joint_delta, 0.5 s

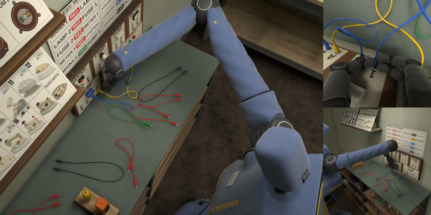R joints 113 42 -128 103 -72 -17 60, 847 -419 112, 33 -35 -88, 9 94 -34, 2, tips 0 -15 161, 15 8 159, -15 10 160. Torso joints 680. Base. Camera 353 367 1489, 12 -47 -87, -92 -38 7

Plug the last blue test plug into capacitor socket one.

R489528507542539387495499t500522485i500486491m500485490
